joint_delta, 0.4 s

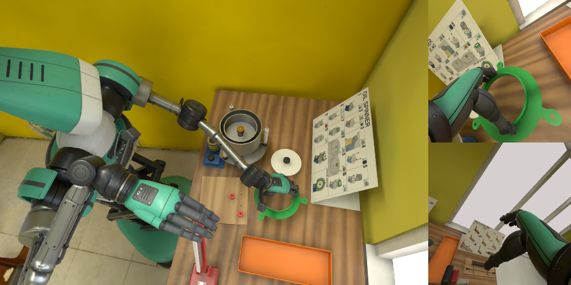R joints 133 63 -80 123 -113 92 -116, 452 -219 571, 49 -9 -87, 85 -15 50, 96, tips 15 -12 123, 21 106 124, 4 106 125, -13 107 122, -28 104 102. L joints 65 3 -59 55 17 -74 62, 660 24 103, 1 0 -100, -96 -29 -1, 96, tips 15 22 118, 22 -113 120, 4 -114 121, -12 -109 121, -28 -105 102. Torso joints 289. Base. Camera 574 -343 1129, -18 47 -86, 97 22 -8

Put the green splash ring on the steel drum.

R501500500500500501500500 L544577533669559355476500t497493502i499510503m500506501r500504501l500500500 B500500500
